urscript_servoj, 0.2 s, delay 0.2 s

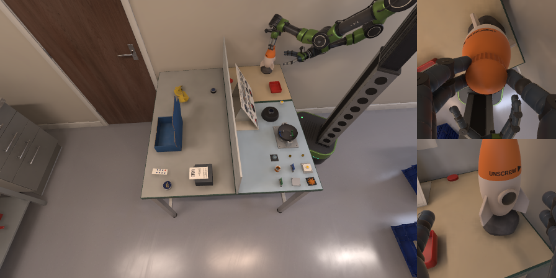R joints -17 -14 77 105 -39 -19, 503 -33 961, 94 23 -26, 24 -97 0, 123, tips 0 -70 146, 12 70 147, -12 70 147. L joints -18 33 60 39 -82 103, 631 -29 1035, 0 0 -100, -4 -100 0, 36, tips 0 28 145, 12 -24 146, -12 -25 147. Torso joints 836. Base. Camera 351 1461 2003, 29 -44 -85, -88 -47 -5
servoj([-0.2907, -0.2386, 1.3497, 1.8346, -0.6804, -0.3230]) # right
rq_move(5) # right
set_thumb([0.000, -0.070, 0.146]) # right
set_index([0.012, 0.070, 0.147]) # right
set_middle([-0.012, 0.070, 0.147]) # right
servoj([-0.3139, 0.5721, 1.0386, 0.6755, -1.4234, 1.8040]) # left
rq_move(183) # left
set_thumb([0.000, 0.028, 0.145]) # left
set_index([0.012, -0.024, 0.146]) # left
set_middle([-0.012, -0.025, 0.147]) # left
set_torso([0.836])
set_base([0.000, 0.000, 0.0000])

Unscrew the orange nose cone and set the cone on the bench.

servoj([-0.2932, -0.2054, 1.3105, 1.8440, -0.6800, -0.3339]) # right
rq_move(18) # right
set_thumb([0.000, -0.068, 0.145]) # right
set_index([0.012, 0.069, 0.147]) # right
set_middle([-0.012, 0.069, 0.147]) # right
servoj([-0.3085, 0.5534, 1.0961, 0.6743, -1.4564, 1.8242]) # left
rq_move(213) # left
set_thumb([0.000, 0.004, 0.136]) # left
set_index([0.012, -0.006, 0.140]) # left
set_middle([-0.012, -0.005, 0.141]) # left
set_base([0.000, 0.000, -0.0001])
